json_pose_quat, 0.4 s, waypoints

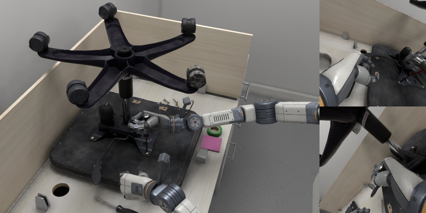R 693 -36 210, 47 88 1, 88 -47 1, 0, tips 18 63 108, 21 43 66, 5 39 66, -10 34 63, -22 34 62. L 638 79 138, 29 -77 -57, -94 -35 0, 15, tips 15 -26 125, 15 -68 125, 7 -43 74, -10 -40 66, -21 -39 59. Camera 344 779 1033, 23 -74 -63, -95 -32 3
{"right": {"position": [0.693, -0.036, 0.210], "rotation": [0.364, -0.603, -0.365, -0.609], "gripper": 0.000, "thumb": [0.018, 0.063, 0.108], "index": [0.021, 0.043, 0.066], "middle": [0.005, 0.039, 0.066], "ring": [-0.010, 0.034, 0.063], "little": [-0.022, 0.034, 0.062]}, "left": {"position": [0.638, 0.079, 0.138], "rotation": [0.263, 0.727, -0.508, 0.380], "gripper": 0.015, "thumb": [0.015, -0.026, 0.125], "index": [0.015, -0.068, 0.125], "middle": [0.007, -0.043, 0.074], "ring": [-0.010, -0.040, 0.066], "little": [-0.021, -0.039, 0.059]}}

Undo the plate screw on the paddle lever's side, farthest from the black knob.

{"right": {"position": [0.683, -0.036, 0.193], "rotation": [0.371, -0.602, -0.363, -0.607], "thumb": [0.012, 0.029, 0.122], "index": [0.022, 0.039, 0.071], "middle": [0.007, 0.040, 0.076], "ring": [-0.009, 0.035, 0.073], "little": [-0.022, 0.036, 0.071]}, "left": {"position": [0.640, 0.079, 0.137], "rotation": [0.267, 0.724, -0.506, 0.384], "gripper": 0.016, "index": [0.015, -0.068, 0.126], "little": [-0.021, -0.039, 0.058]}}
